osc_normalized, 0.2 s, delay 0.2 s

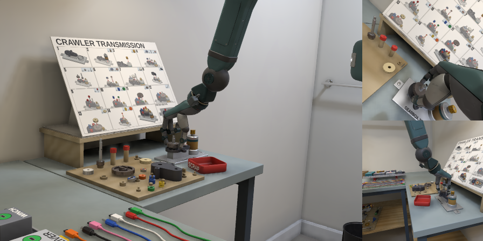R 631 -102 56, 4 3 -100, 97 -25 4, 24, tips 15 20 124, 16 73 125, 6 44 64. Base. Camera 125 1036 336, 39 -91 -17, -92 -40 5

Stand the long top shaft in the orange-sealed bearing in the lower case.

[0.001, 0.000, 0.079, 0.000, 0.000, 0.000, 0.49, 0.000, 0.000, 0.000, 0.000, 0.000, 0.000, 0.000, 0.004, 0.018, 0.000, 0.000, 0.000]
